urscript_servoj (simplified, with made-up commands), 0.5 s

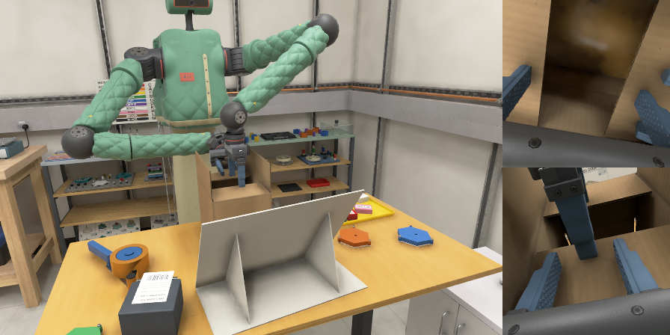R joints 59 29 -98 123 -18 -95 96, 664 21 216, 95 0 -30, 0 -100 0, 56. L joints 103 22 -126 102 96 -57 -16, 741 20 215, 0 0 -100, -100 0 0, 110. Torso joints 828. Base. Camera 1733 -238 570, -91 29 -30, 31 95 -3
right: servoj([1.0276, 0.5124, -1.7173, 2.1482, -0.3153, -1.6660, 1.6730])
right: rq_move(126)
left: servoj([1.8024, 0.3833, -2.1995, 1.7766, 1.6798, -1.0019, -0.2746])
left: rq_move(1)
set_torso([0.828])
set_base([0.000, 0.000, 0.0000])

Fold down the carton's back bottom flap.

right: servoj([1.0008, 0.5800, -1.7749, 2.3687, -0.3850, -1.8232, 1.6512])
right: rq_move(133)
left: servoj([1.7991, 0.3834, -2.1991, 1.7730, 1.6847, -1.0036, -0.2813])
set_base([0.000, 0.000, 0.0002])
